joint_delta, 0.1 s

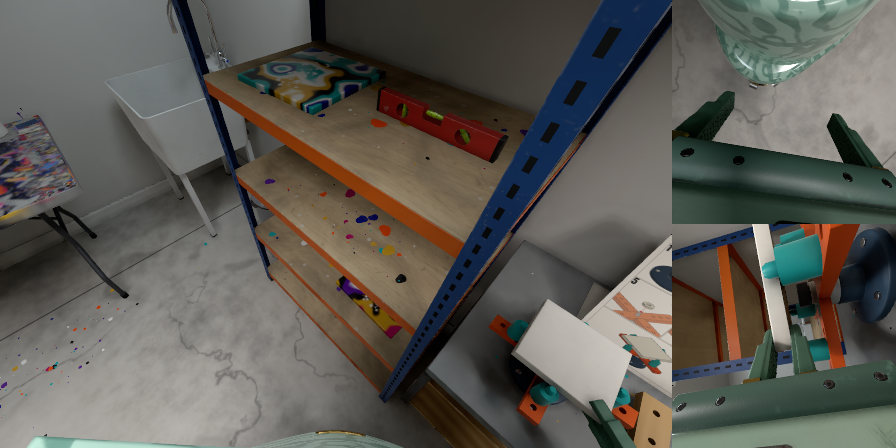R joints -24 68 -60 88 -79 -101 105, 210 -427 925, 98 18 2, 2 0 -100, 16. L joints 14 17 -130 30 -128 -9 -30, 43 249 544, -9 -24 -97, -95 33 1, 110. Torso joints 456. Base. Camera 109 4 1491, 66 3 -75, 5 -100 0

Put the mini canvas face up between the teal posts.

R505494496491498515494484 L501501502502500502497500 B500500500
